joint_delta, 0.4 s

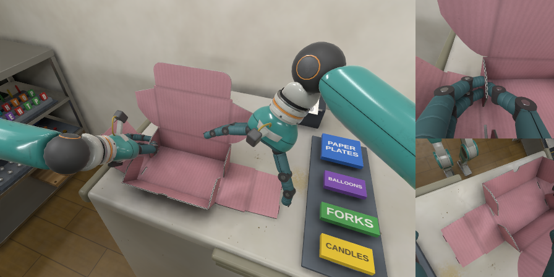R joints 101 63 -51 94 108 -93 -10, 516 -126 895, -16 35 -92, 41 87 26, 126, tips 0 -101 126, 12 102 129, -12 101 130. L joints 91 70 -70 131 -158 71 1, 578 136 831, 81 -16 -57, -13 -99 9, 0, tips 0 7 145, 12 -6 144, -12 -7 146. Torso joints 349. Base. Camera 193 -158 1269, 70 24 -68, 32 -95 0

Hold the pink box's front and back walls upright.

R433552523499582577560500t500499499i500501500m500501499 L501497496489513493493500t500472482i500521490m500521488 T498 B500500500
